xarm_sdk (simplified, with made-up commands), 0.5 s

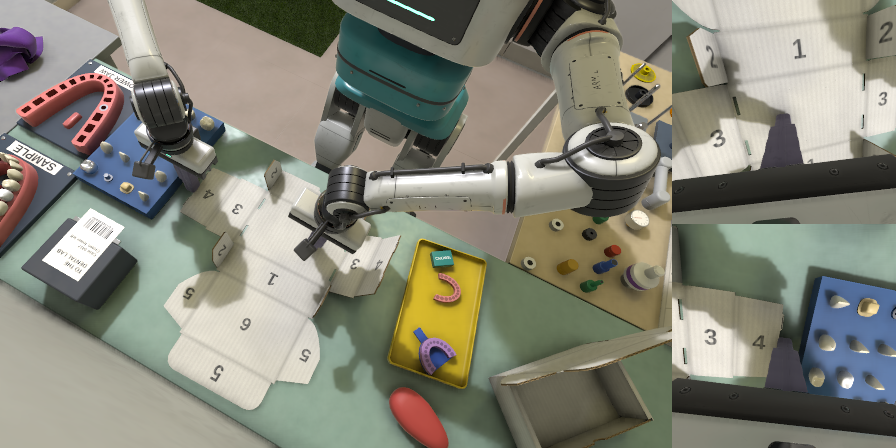R 480 -258 833, 0 -8 -100, 5 -100 8, 0. L 462 29 835, 1 -17 -99, 5 -98 17, 0. Camera 705 143 1541, -39 -13 -91, -49 87 9
right.set_servo_cartesian([479.8, -258.1, 833.3, 175.2, 0.0, 3.0])
right.set_gripper_position(0)
left.set_servo_cartesian([462.2, 28.8, 834.9, 170.2, -0.1, 2.8])
left.set_gripper_position(0)

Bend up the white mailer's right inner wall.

right.set_servo_cartesian([480.5, -239.2, 888.6, 176.4, -0.1, 3.3])
left.set_servo_cartesian([461.3, 29.8, 823.2, 170.0, 0.2, 2.9])
